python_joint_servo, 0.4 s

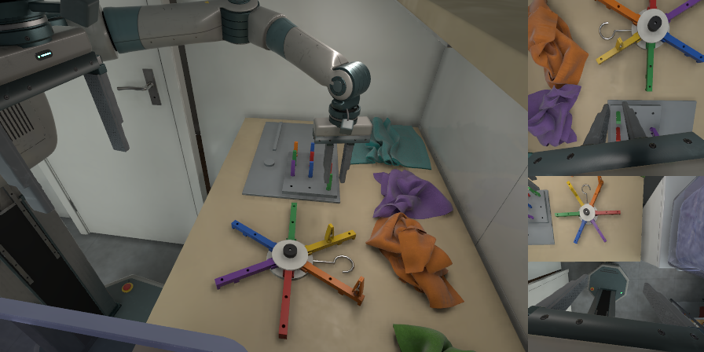R joints 123 25 -96 124 -60 81 -85, 411 -53 358, 0 0 -100, 0 -100 0, 128. L joints 94 40 -110 71 99 -74 -42, 723 359 102, 1 -1 -100, -95 -31 0, 30. Torso joints 773. Base. Camera 753 -278 592, -27 74 -62, 95 32 -3
right.servo_j([2.155, 0.434, -1.676, 2.167, -1.048, 1.407, -1.481])
right.gripper.move(0.128)
left.servo_j([1.637, 0.700, -1.921, 1.246, 1.722, -1.285, -0.738])
left.gripper.move(0.030)
torso.move(0.773)
base.move(0.000, 0.000, 0.000)

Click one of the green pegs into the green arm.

right.servo_j([2.155, 0.435, -1.677, 2.167, -1.049, 1.408, -1.482])
left.servo_j([1.616, 0.784, -1.907, 1.268, 1.698, -1.279, -0.945])
